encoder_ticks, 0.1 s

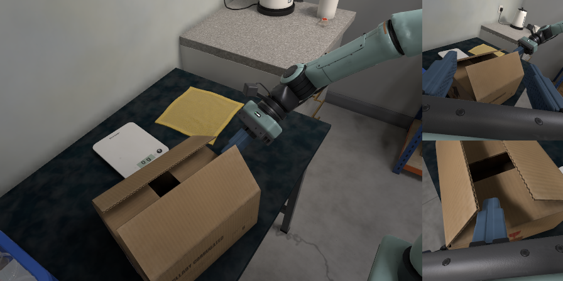R joints -2 11 -6 112 58 45 61, 399 -83 215, 34 77 -54, 91 -41 0, 0. L joints 46 0 -3 101 71 101 59, 302 326 382, 53 -84 -7, -84 -54 4, 94. Torso joints 271. Camera 148 301 732, 43 -55 -72, -82 -57 -5
2026,2179,1977,3325,2710,2562,2744,0,2571,2048,2012,3198,2856,3199,2715,94,271

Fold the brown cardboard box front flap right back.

1996,2092,1981,3376,2641,2560,2828,0,2571,2048,2011,3199,2855,3199,2715,94,271
